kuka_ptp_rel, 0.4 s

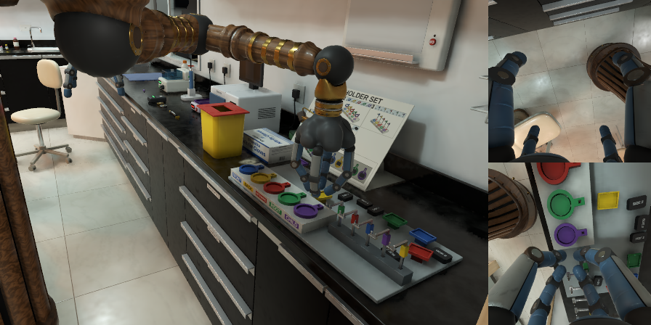R joints -20 89 97 128 96 85 159, 429 -531 130, 1 -1 -100, 3 -100 1, 25, tips 0 -22 179, 23 0 180, 0 23 179, -23 0 179. L joints 66 105 -86 131 -76 83 -25, 507 267 263, 0 0 -100, 0 -100 0, 195, tips 0 110 179, 110 0 179, 0 -110 179, -110 0 179. Torso joints 369. Base. Camera -336 -696 506, 83 40 -39, 45 -89 4

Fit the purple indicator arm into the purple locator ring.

R: PTP_REL {A1 11.41, A2 0.91, A3 -2.28, A4 -2.61, A5 -1.04, A6 1.22, A7 -13.14}
R: GRIP(21.4)
R: SET_thumb({thumb_x 0.0, thumb_y 0.1, thumb_z 0.0})
R: SET_index({index_x 0.8, index_y 0.0, index_z -0.9})
R: SET_middle({middle_x 0.0, middle_y 0.2, middle_z -0.2})
R: SET_ring({ring_x 0.8, ring_y 0.0, ring_z -0.1})
L: PTP_REL {A1 0.10, A2 -0.03, A3 0.01, A4 0.02, A5 -0.01, A6 0.00, A7 -0.08}
